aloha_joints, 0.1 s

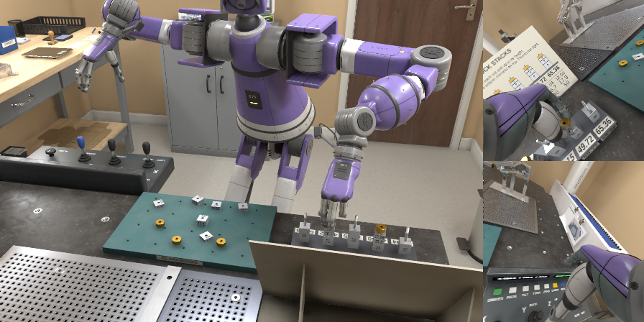R joints 124 97 -70 143 80 -91 61, 350 -332 271, 0 0 -100, 95 -30 0, 96, tips 15 -12 123, 21 106 124, 4 106 125, -13 107 122. L joints 109 96 -98 122 57 -49 46, 423 403 93, -1 0 -100, -99 -12 1, 13, tips 16 -32 124, 24 -60 125, 6 -61 125, -10 -40 60. Torso joints 443. Camera 1225 640 695, -76 -44 -48, -50 87 -1
[1.900, 1.678, -1.716, 2.133, 0.998, -0.861, 0.799, 0.14, 0.016, -0.032, 0.124, 0.024, -0.060, 0.125, 0.006, -0.061, 0.125, -0.010, -0.040, 0.060, 2.172, 1.684, -1.228, 2.494, 1.392, -1.596, 1.071, 1.00, 0.015, -0.012, 0.123, 0.021, 0.106, 0.124, 0.004, 0.106, 0.125, -0.013, 0.107, 0.122, 0.443]

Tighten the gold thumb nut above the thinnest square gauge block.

[1.869, 1.690, -1.678, 2.014, 1.380, -0.717, 0.181, 0.00, 0.015, -0.046, 0.120, 0.023, -0.054, 0.123, 0.006, -0.055, 0.123, -0.010, -0.041, 0.058, 2.174, 1.682, -1.226, 2.493, 1.393, -1.599, 1.071, 1.00, 0.015, -0.012, 0.123, 0.021, 0.106, 0.124, 0.004, 0.106, 0.125, -0.013, 0.107, 0.122, 0.443]
